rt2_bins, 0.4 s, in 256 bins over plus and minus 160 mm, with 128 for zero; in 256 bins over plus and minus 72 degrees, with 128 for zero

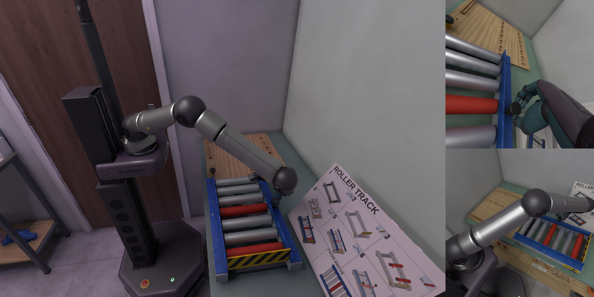R 599 -271 111, 1 0 -100, 45 89 1, 22, tips 13 28 123, 24 67 125, 5 63 123, -10 41 61, -21 40 56. Base. Camera 325 -833 745, 9 83 -55, 99 -13 -3

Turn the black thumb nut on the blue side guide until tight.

0 128 127 128 128 128 48 238 128 124 131 128 131 129 128 130 129 128 128 127 128 128 126 128 128 128
